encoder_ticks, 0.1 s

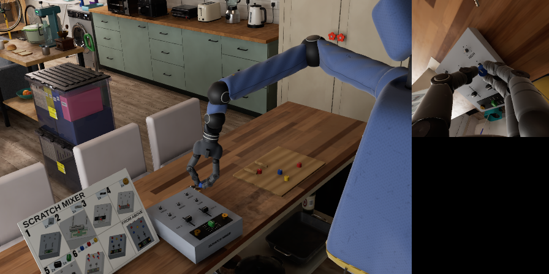R joints 94 28 -104 103 -64 -2 -53, 778 2 158, 12 23 -97, -78 -58 -23, 8, tips 0 -15 176, 15 15 177, -15 16 178. Torso joints 874. Base. Camera -265 1044 1087, 62 -64 -45, -73 -68 -5
3123,2367,870,3217,1325,2026,1442,8,0,-15,176,15,15,177,-15,16,178,874,0,0,2048

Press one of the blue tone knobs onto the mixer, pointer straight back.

3135,2273,840,3133,1256,2078,1469,0,0,-4,172,15,7,174,-15,6,174,878,0,0,2048
